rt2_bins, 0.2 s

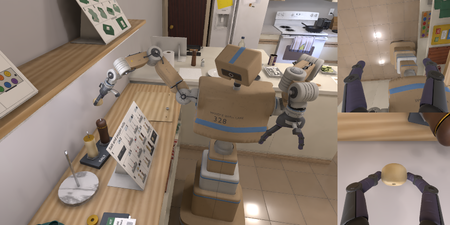R 96 -806 253, 0 -59 -81, 100 0 -1, 50, tips 0 -33 146, 0 34 146. L 378 157 342, 0 0 -100, 0 -100 0, 126, tips 0 75 146, 0 -74 147. Base. Camera 1065 -162 902, -81 -17 -56, -21 98 1

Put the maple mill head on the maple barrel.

0 163 134 128 128 130 169 184 128 128 128 128 128 128 128 128 128 128 128 128 0 128 128 128 128 128 128 128 128 128
